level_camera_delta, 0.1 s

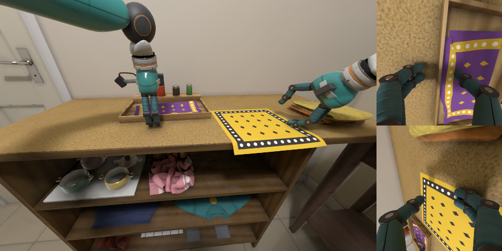R 331 155 385, -22 74 63, 23 67 -71, 58, tips 0 -38 145, 12 37 146, -12 37 147. L -112 170 384, -2 98 18, -14 -18 97, 57, tips 0 38 146, 12 -37 146, -12 -36 147. Base. Head 0 29. Camera 1043, 0 48 88, 100 0 0

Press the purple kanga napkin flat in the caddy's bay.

R503503499500500499506t500500500i500506500m500504501 L501496499500500500503t500501500i500497500m500496500 B500500500 E500500
